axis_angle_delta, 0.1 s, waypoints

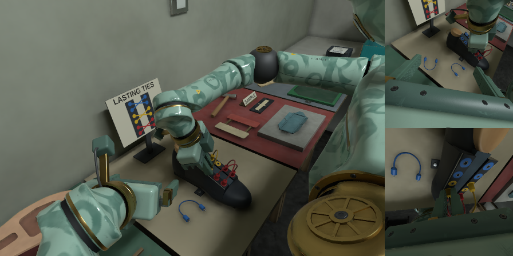R 421 36 96, -20 -34 -92, 47 -86 22, 10. L 433 229 191, 43 -73 -54, -86 -51 0, 110. Base. Camera 127 432 549, 55 -63 -55, -77 -64 -3

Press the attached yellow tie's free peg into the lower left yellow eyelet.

right position: 0.1 -0.1 -0.3; rotation: 0.69 -0.66 0.29 0.9; gripper: 0.0
left position: 0.2 0.0 0.0; rotation: 0.35 0.89 0.30 0.4
base: 0.0 0.0 0.0
